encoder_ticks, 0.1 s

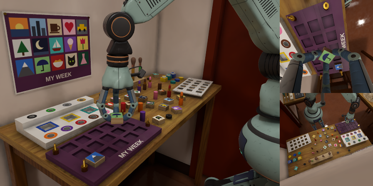R joints -36 27 94 -8 50 -84, 408 310 100, 1 1 -100, -57 82 0, 35, tips 0 -23 146, 24 13 147, -24 13 147. Torso joints 192. Base. Camera 116 808 370, 38 -86 -33, -91 -42 4
1633,2353,3115,1954,2622,1097,35,0,-23,146,24,13,147,-24,13,147,192,0,0,2048

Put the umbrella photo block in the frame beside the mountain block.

1598,2379,3082,1952,2633,910,20,0,-20,145,16,10,144,-16,10,144,192,0,0,2048
